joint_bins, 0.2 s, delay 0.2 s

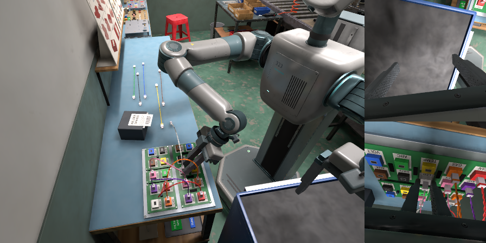R joints 97 6 -104 111 -118 96 -54, 592 26 849, 55 -19 -82, 32 95 0, 24. L joints 128 68 -101 117 -66 106 -130, 453 400 1063, 0 0 -100, 0 -100 0, 128. Torso joints 591. Base. Camera 805 403 1509, -33 -63 -70, -88 47 -1

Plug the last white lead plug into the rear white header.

134 130 137 135 143 137 142 54 128 128 128 128 128 128 128 255 128 128 128 128
